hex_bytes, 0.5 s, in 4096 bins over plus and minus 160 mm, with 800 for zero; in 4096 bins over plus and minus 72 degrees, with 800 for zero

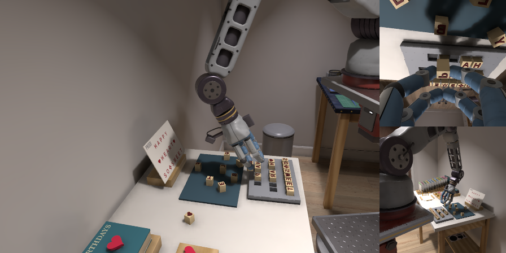R 166 409 669, 49 87 -6, 12 0 99, 13, tips 19 -14 146, 18 15 146, -18 6 143, -18 -7 143. Base. Camera 491, -2 40 92, 100 6 0

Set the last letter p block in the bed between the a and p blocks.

79C92B87C53C80033CFFF800800800800800800800800800800800800800800800
